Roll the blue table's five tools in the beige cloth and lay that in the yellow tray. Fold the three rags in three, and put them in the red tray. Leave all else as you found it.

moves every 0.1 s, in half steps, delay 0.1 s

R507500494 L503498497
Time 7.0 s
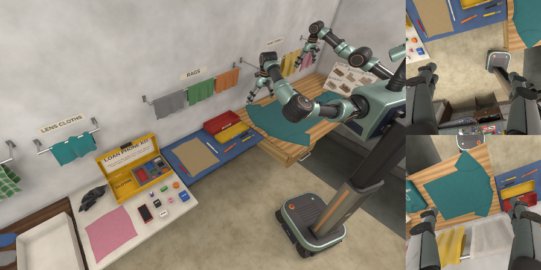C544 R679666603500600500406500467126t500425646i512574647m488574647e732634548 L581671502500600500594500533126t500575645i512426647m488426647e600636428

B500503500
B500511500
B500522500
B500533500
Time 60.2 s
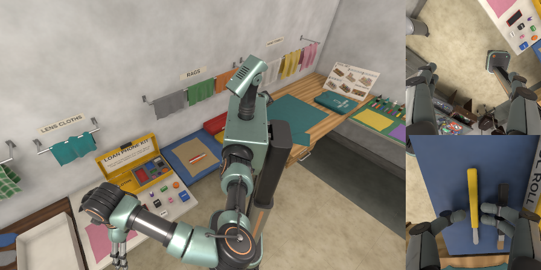C544 R592824575499600501442499582024t500479629i512520630m488520631e598697535 L442671309500600500518500598126t500575645i512426647m488426647e515635290

R500508500498500499500
hold
hold
hold
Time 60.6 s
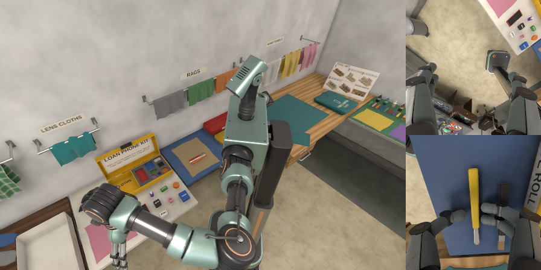C544 R592824574499600502442498582024t500479629i512520630m488520631e598697535 L442671309500600500518499598126t500575645i512426647m488426647e515635290

R498506500
R498504500m500501500
R499502502i500499501
hold
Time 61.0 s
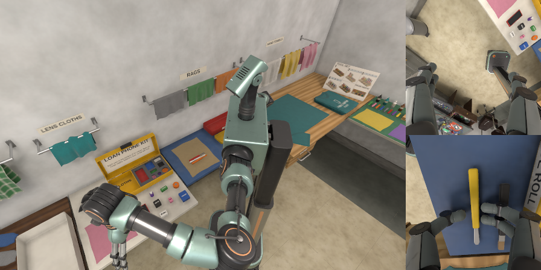C544 R592824574499600501442498582024t500479629i512520630m488520630e598696535 L442671309500600500518500598126t500575645i512426647m488426647e515635290

hold
R500502500i500499501
hold
hold
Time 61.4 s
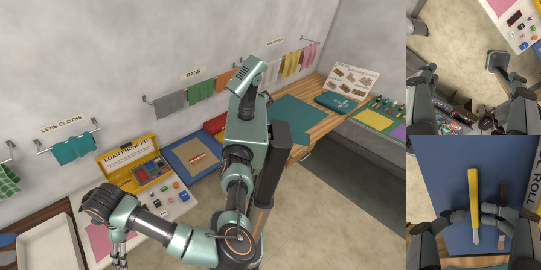C544 R592824575499600501442499582024t500479629i512520631m488520630e598696535 L442671309500600500518500598126t500575645i512426647m488426647e515635290

Ri500500501
hold
Rt500505500i500495500m500495500
hold
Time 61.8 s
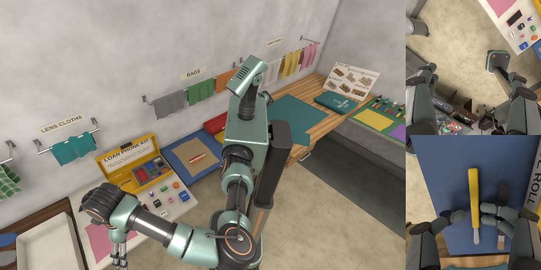C544 R592824574499600501442499582023t500479629i512519631m488520630e598696535 L442671309500600500518500598126t500575645i512426647m488426647e515635290

R498502500i500495500m500495500
R498500500t500503500i500496500m500495500
Rt500503500i500496500m500495500
Rt500503500i500496500m500495500
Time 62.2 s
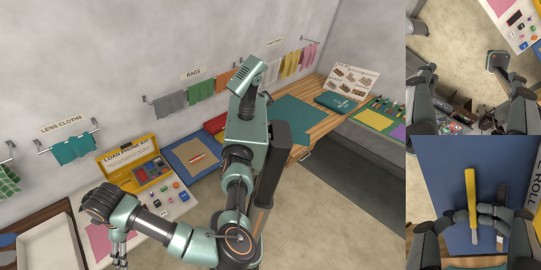C544 R592824574500600501442499582012t500484629i512512630m488514630e598696535 L442671309500600500518500598126t500575645i512426647m488426647e515635290

Rt500499500i500500501m500499500
Rt500501498i500499499m500499499
R500502500t500503498
hold
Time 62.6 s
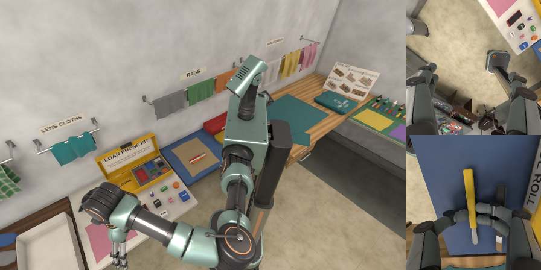C544 R592824574500600500442500582010t500484629i512511630m488512630e597697535 L442671309500600500518500598126t500575645i512426647m488426647e515635290

Rt500504499i500498499m500498499
Rt500503499m500497499
hold
hold
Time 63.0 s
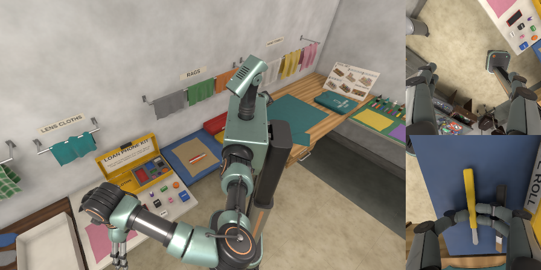C544 R592824574500600500442500582009t500485629i512511630m488512630e597697535 L442671309500600500518500598126t500575645i512426647m488426647e515635290

hold
R500502502
hold
hold
hold
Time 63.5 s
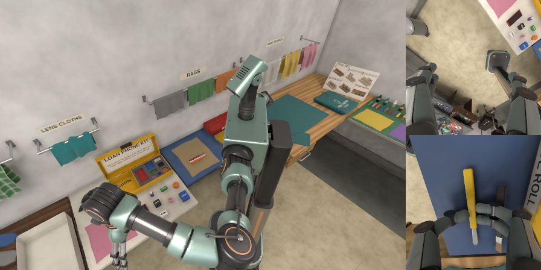C544 R592824575500600500442500582009t500485629i512511630m488512630e597697535 L442671309500600500518500598126t500575645i512426647m488426647e515635290

hold
hold
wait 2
R502500500
hold
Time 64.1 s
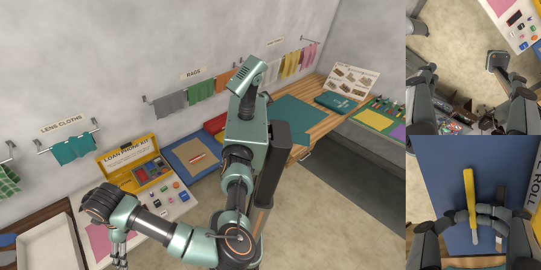C544 R592824574500600500442500582009t500485629i512511630m488512630e597697535 L442671309500600500518500598126t500575645i512426647m488426647e515635290

hold
hold
hold
R500494500
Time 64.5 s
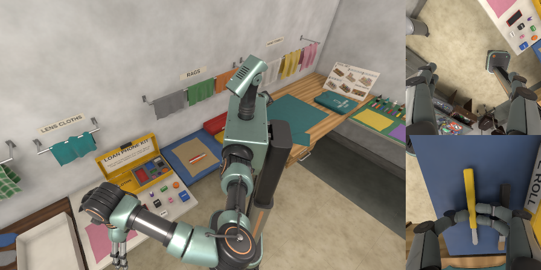C544 R592824574500600500442500582009t500485629i512511630m488512630e597697535 L442671309500600500518500598126t500575645i512426647m488426647e515635290

R500488500
R500484502
R500484500
R490484502
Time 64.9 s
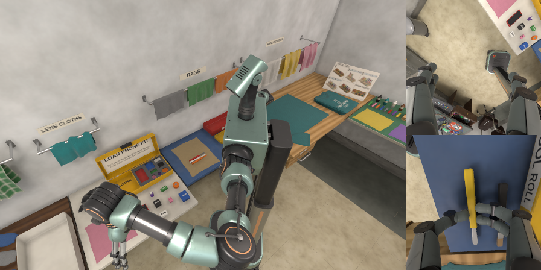C544 R592821575500600500442500582009t500485629i512511630m488512630e598693537 L442671310500600500518500598126t500575645i512426647m488426647e515635290

R478482503
R463478501
R450476498
R435478485
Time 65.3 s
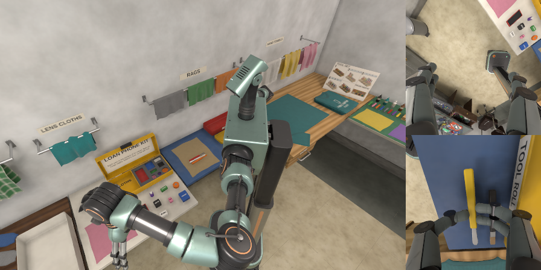C544 R585817575500600500442500582009t500485629i512511630m488512630e596687542 L442671310500600500518500598126t500575645i512426647m488426647e515635290

R419480472
R417482463
R418484458
R419488454
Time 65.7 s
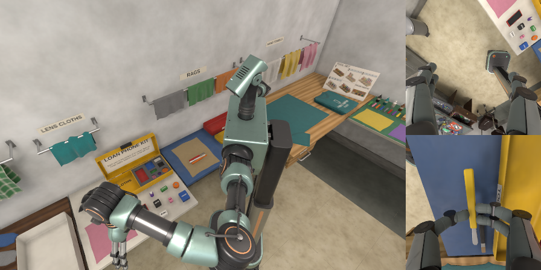C544 R568814568500600500442500581009t500485629i512511630m488512630e592682547 L442671310500600500518500598126t500575645i512426647m488426647e515635290

R416490452498502500500
R418492452
R418492452
R418494452
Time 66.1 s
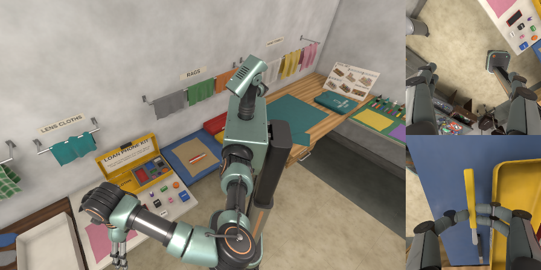C544 R548812557500600500442500582009t500485629i512511630m488512630e590685547 L442671310500600500518500598126t500575645i512426647m488426647e515635290

R419496454
R419498454
R419498454500502500500
R415500457
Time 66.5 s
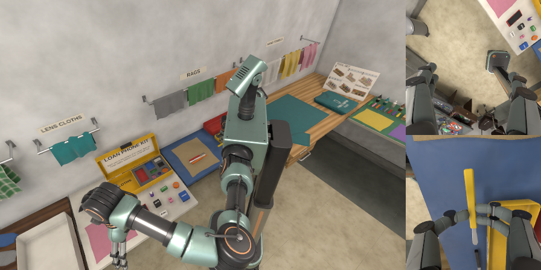C544 R533811548500600500443501582009t500485629i512511630m488512630e590698541 L442671310500600500518500598126t500575645i512426647m488426647e515635290

R415500457
R418500458
R418502458
R418504458
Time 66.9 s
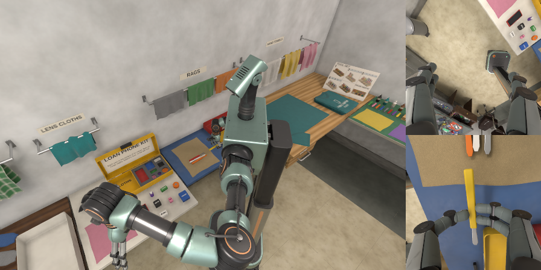C544 R515812539500600500443501582009t500485629i512511630m488512630e584715529 L442671310500600500518500598126t500575645i512426647m488426647e515635290

R418504458500502500500
R418502458
R417504456
R417506456
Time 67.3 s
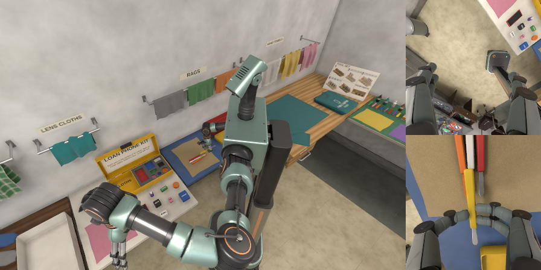C544 R495813529501600499444501583009t500485629i512511630m488512630e571729517 L442671309500600500518500598126t500575645i512426647m488426647e515635290

R420510458
R436518464
R452526472
R471526484
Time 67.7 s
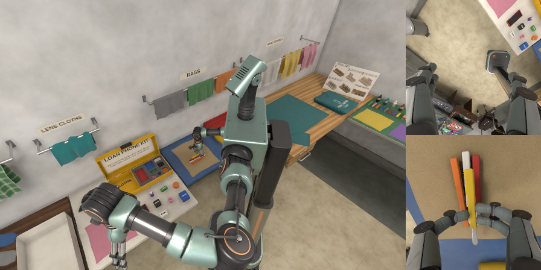C544 R482818522501600500444501583009t500485629i512511630m488512630e557736506 L441671309500600500518500598126t500575645i512426647m488426647e515635290

R484522492500502502500
R495514497
R500504498
hold
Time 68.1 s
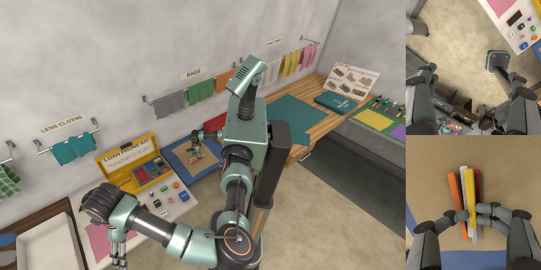C544 R480820521500600500445500583009t500485629i512511630m488512630e554737503 L442671309500600500518500598126t500575645i512426647m488426647e515636290

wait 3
R502500501
R503502503
R501504504
R500504502
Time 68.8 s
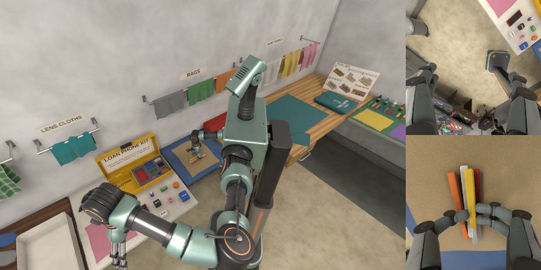C544 R481820521500600500445500583009t500485629i512511630m488512630e553737503 L442671309500600500518500598126t500575645i512426647m488426647e515635290

hold
R502498501
R502498501
hold
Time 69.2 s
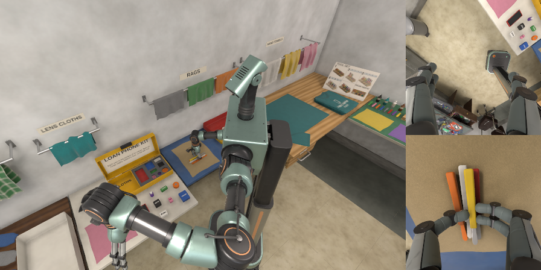C544 R480821522500600500445500583009t500485629i512511630m488512630e553737503 L442671309500600500518500598126t500575645i512426647m488426647e515635290

hold
hold
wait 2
R502500500t500501500i500499500m500499500
Rt500499500i500501500m500501500
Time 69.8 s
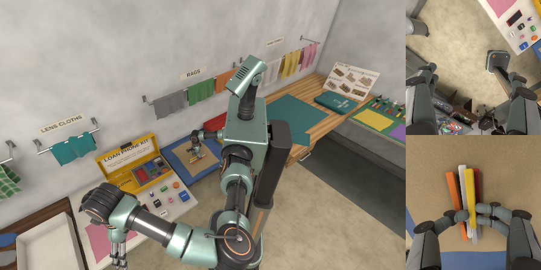C544 R480821521500600500445500583010t500485629i512511630m488512631e553737503 L442671309500600500518500598126t500575645i512426647m488426647e515635290

Rt500498500i500502500m500502500
Rt500497500i500503500m500503500
Rt500496500i500504500m500504500
Rt500495500i500507500m500506500
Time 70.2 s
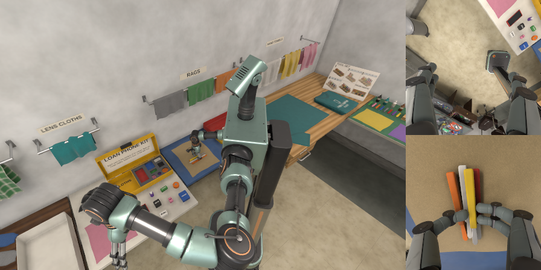C544 R480821521500600500445500583016t500482629i512514630m488515631e553737503 L442671309500600500518500598126t500575645i512426647m488426647e515635290

Rt500497500m500505500
hold
Rm500502500
hold
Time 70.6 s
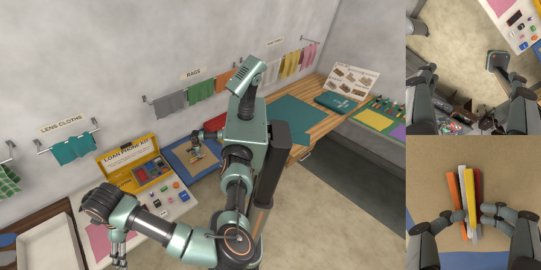C544 R480821521500600500445500583024t500479629i512520630m488520631e553737503 L442671309500600500518500598126t500575645i512426647m488426647e515635290

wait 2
R502488501500498502500
R505476503
R512462505500498500500
R519454510500496500500
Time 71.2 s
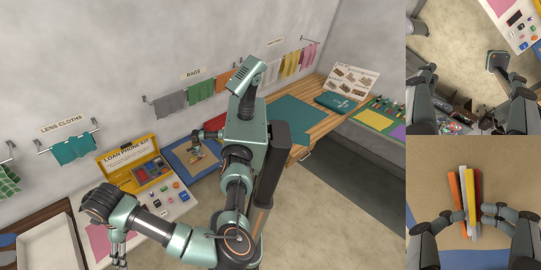C544 R481816522500600500444500583024t500479629i512520630m488520631e556736505 L442671309500600500518500598126t500575645i512426647m488426647e515635290

R542456521
R560462529500496500500
R565474530
R555486524498498500500
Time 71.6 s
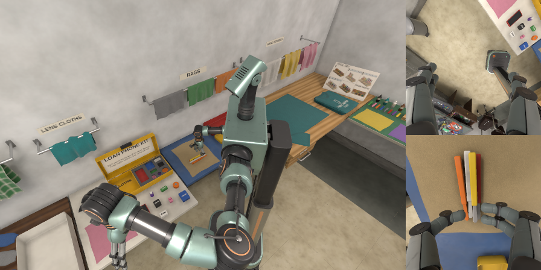C544 R490809526500600501441499581024t500479629i512520630m488520631e568731513 L442671309500600500518500598126t500575645i512426647m488426647e515636290

R544494518
R528498512500498500500
R514498505
R507498502
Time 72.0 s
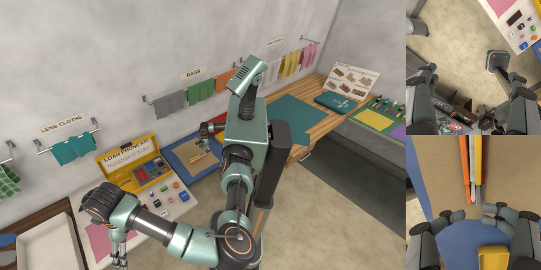C544 R498808529500600500440500580024t500479629i512520630m488520631e573727518 L442671309500600500518500598126t500575645i512426647m488426647e515635290

hold
hold
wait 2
Rt500498502i500502502m500502502
Rt500490510i500513511m500513511
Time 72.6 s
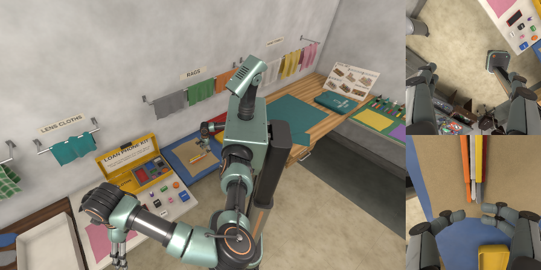C544 R498808529500600500440500580024t500479630i512520630m488520631e574727518 L442671309500600500518500598126t500575645i512426647m488426647e515635290

Rt500471517i500533517m500533517
Rt500457514i500542514m500541514
Rt500459505i500536505m500536505
Ri500520500
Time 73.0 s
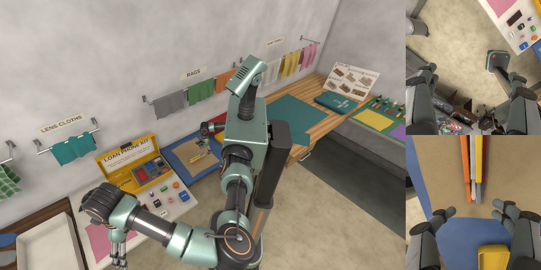C544 R498808529500600500440500580108t500437648i512562648m488561649e574727518 L442671309500600500518500598126t500575645i512426647m488426647e515635290

Rt500488498i500512498m500513498
hold
hold
R507500504t500502500i500499500m500499500
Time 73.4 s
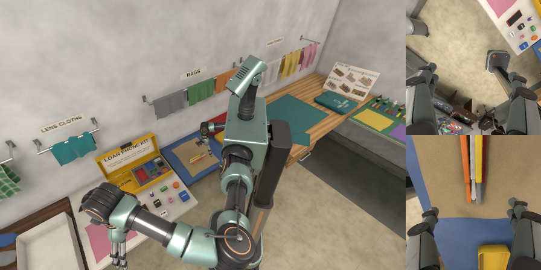C544 R498808529500600500440500580126t500425646i512573647m488574647e574727518 L442671309500600500518500598126t500575645i512426647m488426647e515635290

R513500511t500511500i500490500m500490500
R521498518t500512500i500488500m500488500
R528498524t500511499i500489499m500490499
R536500530t500508499i500489499m500490499
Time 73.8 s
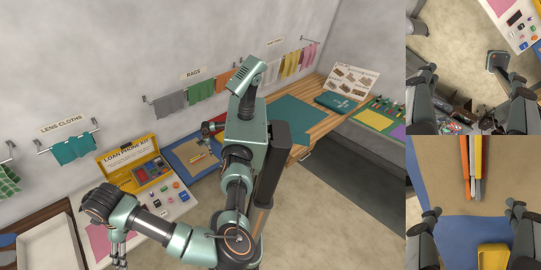C544 R501808532500600500440499580110t500436646i512562647m488563647e576724522 L442671309500600500518500598126t500575645i512426647m488426647e515635290

R541500535t500506500i500489500m500489500
R546500538500498500500t500505500i500488500m500488500
R546498538t500505500i500487500m500488500
R544498537t500507500i500488500m500488500
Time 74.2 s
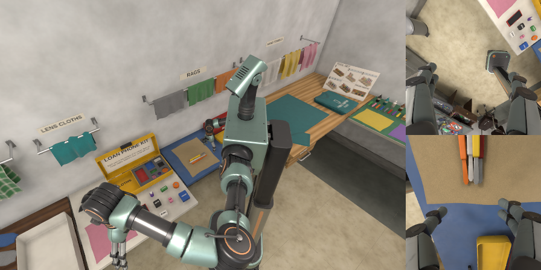C544 R509808539500600500440500580089t500444646i512549647m488550647e581715531 L442671309500600500518500598126t500575645i512426647m488426647e515635290

R544498537t500508500i500488500m500488500
R545500534t500509500i500488500m500488500
R548500536500498500500t500509500i500488500m500488500
R546500536t500509500i500488500m500488500
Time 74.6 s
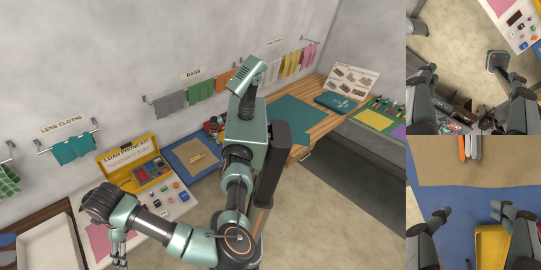C544 R518808546500600500440500580065t500453646i512534647m488536647e585705538 L442671309500600500518500598126t500575645i512426647m488426647e515635290

R546498536t500509500i500488500m500488500
R545498534t500512500i500490500m500488500
R545500534t500512500i500495500m500495500
R545500534500498500500t500512500i500497500m500495500
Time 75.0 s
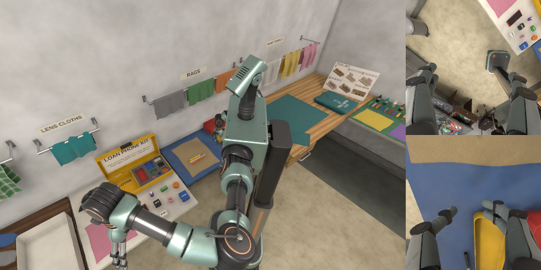C544 R528808555500600500439500579037t500468646i512521647m488522647e586695545 L442671310500600500518500598126t500575645i512426647m488426647e515635290

R549500533t500512500
R547500534t500502499i500496499m500496499
R547500534t500503500i500499500m500499500
R547498532t500502500i500499500m500498500
